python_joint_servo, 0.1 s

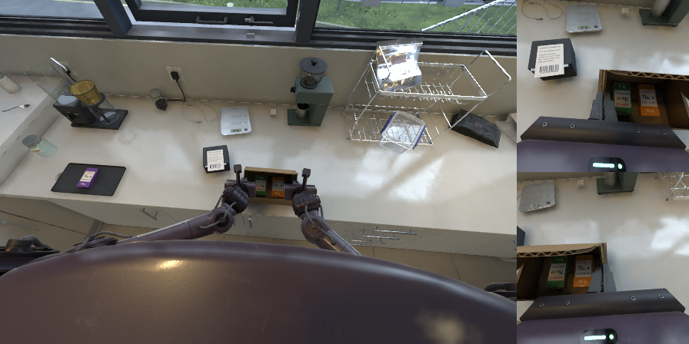R joints -5 24 -45 100 29 -45 23, 474 -119 136, 70 0 -72, 3 -100 2, 2. L joints 10 31 -65 97 33 -51 39, 473 93 134, 70 -1 -72, -2 -100 -1, 2. Torso joints 945. Base. Camera 120 6 839, 49 4 -87, 8 -100 0
right.servo_j([-0.090, 0.427, -0.780, 1.738, 0.501, -0.780, 0.406])
right.gripper.move(0.002)
left.servo_j([0.167, 0.536, -1.136, 1.698, 0.571, -0.889, 0.685])
left.gripper.move(0.002)
torso.move(0.945)
base.move(0.000, 0.000, 0.000)

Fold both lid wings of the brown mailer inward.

right.servo_j([-0.090, 0.427, -0.782, 1.736, 0.504, -0.772, 0.405])
right.gripper.move(0.020)
left.servo_j([0.168, 0.534, -1.133, 1.699, 0.563, -0.896, 0.685])
left.gripper.move(0.000)
